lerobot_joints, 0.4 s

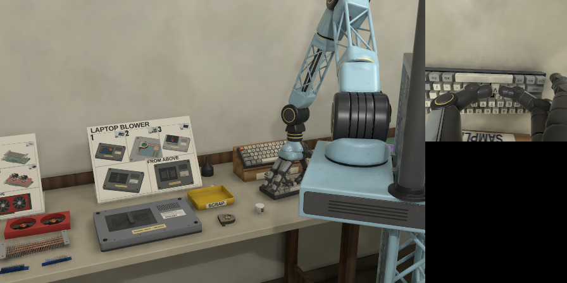R joints 83 48 22 122 -42 24 -73, 290 -445 35, -2 10 -99, 69 72 6, 10, tips 0 -19 158, 30 112 166, 0 14 160, -30 113 166. Torso joints 592. Base. Camera 43 1181 744, 32 -90 -31, -94 -33 -2
{"j1.pos": 82.7, "j2.pos": 48.4, "j3.pos": 22.5, "j4.pos": 121.9, "j5.pos": -42.0, "j6.pos": 23.6, "j7.pos": -72.7, "grip.pos": 7, "thumb_x.pos": 0.0, "thumb_y.pos": -19.2, "thumb_z.pos": 157.6, "index_x.pos": 30.3, "index_y.pos": 112.4, "index_z.pos": 165.9, "middle_x.pos": 0.0, "middle_y.pos": 14.5, "middle_z.pos": 160.2, "ring_x.pos": -30.3, "ring_y.pos": 113.5, "ring_z.pos": 166.4, "t1.pos": 592.2, "forward.pos": 0.0, "left.pos": 0.0, "turn_left.pos": 0.0}

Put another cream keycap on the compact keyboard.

{"j1.pos": 82.5, "j2.pos": 48.5, "j3.pos": 22.3, "j4.pos": 121.9, "j5.pos": -42.1, "j6.pos": 23.4, "j7.pos": -72.6, "grip.pos": 8, "thumb_x.pos": 0.0, "thumb_y.pos": -20.0, "thumb_z.pos": 157.3, "index_x.pos": 30.3, "index_y.pos": 112.4, "index_z.pos": 165.8, "middle_x.pos": 0.0, "middle_y.pos": 15.7, "middle_z.pos": 160.3, "ring_x.pos": -30.3, "ring_y.pos": 114.2, "ring_z.pos": 166.5, "t1.pos": 592.2, "forward.pos": 0.0, "left.pos": 0.0, "turn_left.pos": 0.0}
